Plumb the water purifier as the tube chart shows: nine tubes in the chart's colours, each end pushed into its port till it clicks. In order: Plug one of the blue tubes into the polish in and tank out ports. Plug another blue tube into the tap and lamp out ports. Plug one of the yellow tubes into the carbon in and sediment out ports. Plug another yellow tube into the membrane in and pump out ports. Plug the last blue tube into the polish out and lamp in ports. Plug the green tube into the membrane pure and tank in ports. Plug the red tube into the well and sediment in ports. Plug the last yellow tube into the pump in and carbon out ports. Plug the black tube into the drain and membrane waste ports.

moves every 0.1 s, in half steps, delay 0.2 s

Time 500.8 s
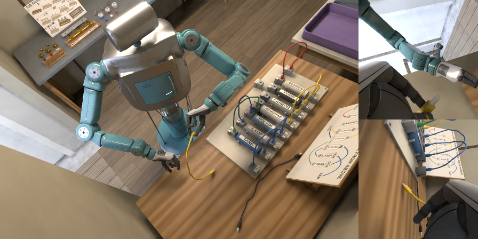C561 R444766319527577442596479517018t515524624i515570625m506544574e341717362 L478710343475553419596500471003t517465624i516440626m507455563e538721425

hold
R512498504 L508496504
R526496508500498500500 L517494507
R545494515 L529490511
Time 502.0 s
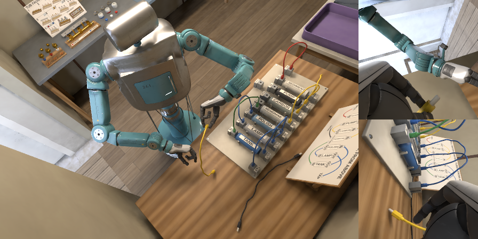C561 R469762328531577444595478522018t515524624i515570625m506544574e359722361 L495706350475553419596500471003t517465624i516440626m507455563e545717435

R561508505499498498500 L524500509
R554522492 L512502504
R547534482
R535536478
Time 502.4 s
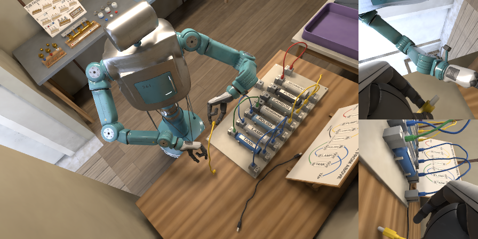C561 R482763329533576444594477524018t515524624i515570625m506544574e372723361 L502706352475553419596500471003t516465624i516441626m507455563e547716440

R525530479
R513522483
R507514489
R502508493
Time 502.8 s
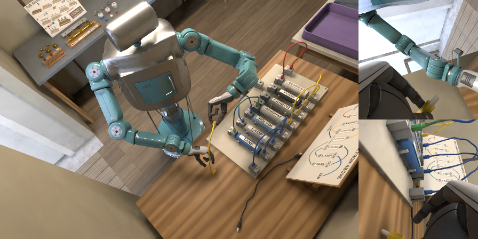C561 R489770325533576444594477524018t515524624i515570625m506544574e383722362 L502706352475553419596500471003t516466624i516441626m507455563e547716440

hold
hold
hold
hold
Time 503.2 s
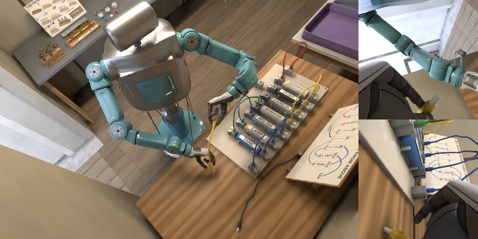C561 R490771324533576444594477524018t515524624i515570625m506544574e385721362 L502706352475553419596500471003t516466624i516441626m507455563e547716440

hold
hold
hold
Lt500484494
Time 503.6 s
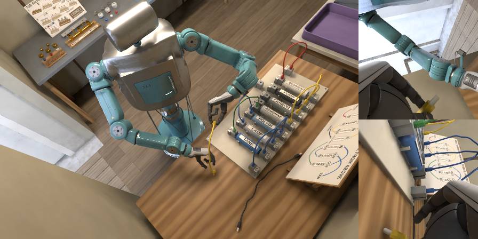C561 R490771324533576444594476524018t515524624i515570625m506544574e385721362 L502706352475553419596500471003t516466624i516441626m507455563e547716440

hold
hold
hold
hold
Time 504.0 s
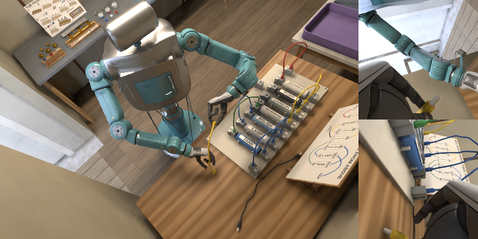C561 R490771324533576444594476524018t515524624i515570625m506544574e385721362 L502706352475553419596500471003t516466624i516441626m507455563e547716440

hold
hold
hold
R503504497
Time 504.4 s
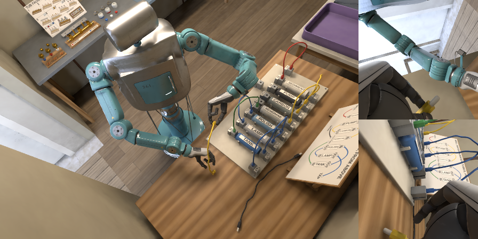C561 R490771324533576444594476524018t515524624i515570625m506544574e385721362 L502706352475553419596500471003t515466624i516441626m507455563e547716440

R506510494500498500500
R511518488
R513524483503500501500
R515526482
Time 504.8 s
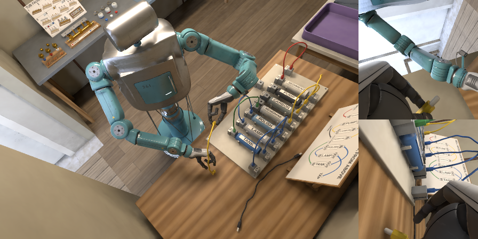C561 R491773323534576444594476525018t515524624i515570625m506544574e386721362 L502706352475553419596500471003t515466624i516441626m507455563e547716440

R515524480503500501500
R509518484
R506508485
hold
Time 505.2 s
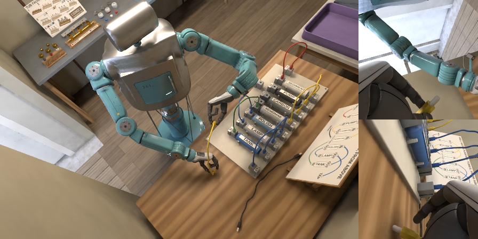C561 R494778319533577445594477524018t515524624i515570625m506544574e395715362 L502706352475553419596500471003t515466624i516441626m507455563e547716440

R501500497
hold
hold
hold
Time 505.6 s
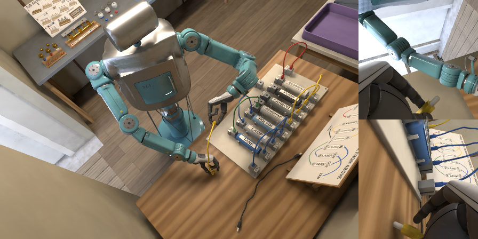C561 R494779318533577445594477524018t515524624i515570625m506544574e399711362 L502706352475553419596500471003t515466624i516441626m507455563e547716440

hold
hold
hold
hold
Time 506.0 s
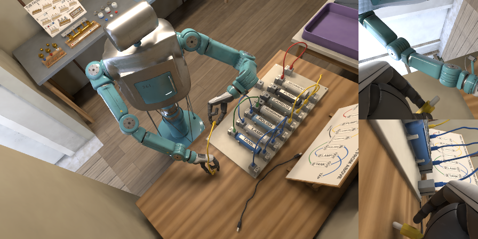C561 R495779318533577446594477524018t515524624i515570625m506544574e399711362 L502706352475553419596500471003t515466624i516441626m507455563e547716440

hold
hold
R498502501501500496500t500504500i500497500
R496504499499502492500t500505500i500496500
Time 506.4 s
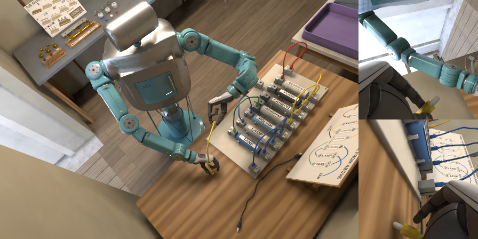C561 R495779318533577446594477524018t515524624i515570625m506544574e399711362 L502706352475553419596500471003t515466624i516441626m507455563e547716440

Rt500505500i500496500
Rt500505500i500495500
Rt500504500i500495500
R499500498t500504500i500495500
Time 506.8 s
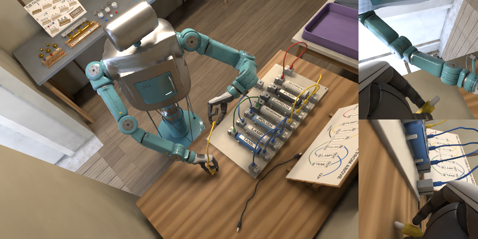C561 R494779318535576445594473523011t515529624i515566625m506544574e397714363 L502706352475553419596500471003t515466624i516441626m507455563e547716440

Rt500504500i500495500
Rt500505500i500495500
Rt500503499i500496499
Rt501509497i502491497m500500497
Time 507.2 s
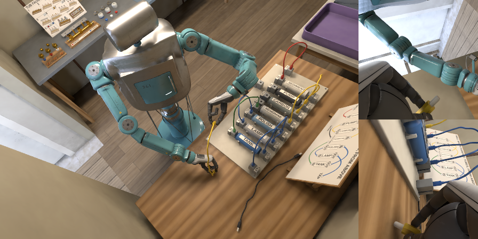C561 R494779318535576445594473523004t515533625i515561626m506544574e397714363 L502706352475553419596500471003t515466624i516441626m507455563e547716440

Rt502515494i503485494
Rt502517494i503484494m500500497 L497500499
R496492499t502517494i503483494m500500497 L492506494500496500500
R491482499499496503500m500500497 L484514489500490500500
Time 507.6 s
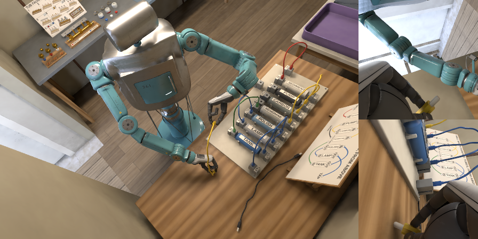C561 R494779318535576445594473523002t515534624i516559625m506544572e397714363 L502706352475553419596500471003t515466624i516441626m507455563e547716440

R476470497499492504500m500500497 L466528480500484500500
R461460496500490506500m500500497 L453540472501476502500
R444454496502488506500 L439550463501470502500
R430452498503484508500m500500497 L434556459501464502500
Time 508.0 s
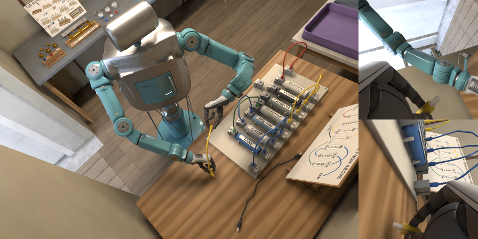C561 R492776317535576445593475526002t515535624i518559626m506544569e393712359 L499709350481553417597500478003t515466624i516441626m507455563e545718440

R420456499501484508500 L437562458501462502500
R414458501501484510500t503517494m500500497 L448568458501464502500e438562478
R412458502503482509500 L465576459501464502500e429566488
R411458498503484509500 L482582460501462502500
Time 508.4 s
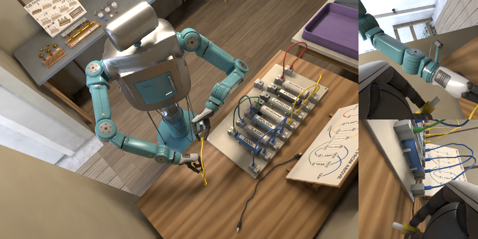C561 R475765317537578450591481537002t515535624i518559626m506544565e379697349 L485723340504554416600502506003t515466624i516441626m507455563e538726436

R413458499501484510500m500501499e470402497 L495588460501462502500
R418454502501484510500e463416504 L499590458503462501500
R431446508501484510500e472416509 L496590455503462501500
R446438516501482510500e480416515 L490588451500462500500
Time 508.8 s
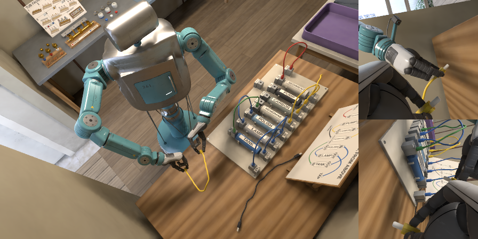C561 R457756317538581455587486548002t515535624i518559626m506545563e371673346 L482740331525555420595504532003t515466624i516441626m507455563e523739435

R463428523503482509500e485418520 L479584450500464500500e399532481
R478420528504484511500e487422523 L468578449503466501500e418514470
R487414532501484510500e489424529 L464574449503472501500e444498460
R492412534501482510500e494426532 L467572452502478499500e461492454
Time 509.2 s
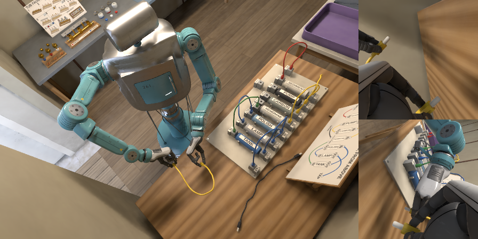C561 R447744320538583459582491557002t516535624i518559626m506545563e365656349 L481757322543556429584504554003t515466624i516441626m507455563e503748433

R494412534501482510500t504516494i501483493e497430535 L472566461500488500500e473490463
R496416533501484510500e494440534 L476558472500496500500e472494473
R500424532501486508500e491454530 L482548483
R501436527502488506500e491466524 L489536491
